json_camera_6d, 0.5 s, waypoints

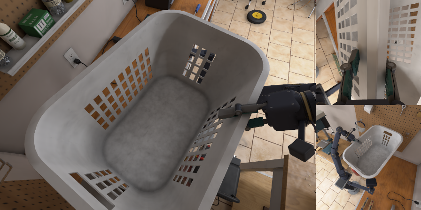R 178 37 379, -74 22 64, -59 -66 -46, 35. Camera 856, -3 -41 -91
{"arm": {"position": [0.178, 0.037, 0.379], "rotation": [-0.321, 0.722, -0.613, -0.595, -0.658, -0.463], "gripper": 0.035}}

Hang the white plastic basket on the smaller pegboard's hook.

{"arm": {"position": [0.158, 0.022, 0.370], "rotation": [-0.241, 0.763, -0.600, -0.599, -0.603, -0.527], "gripper": 0.000}}
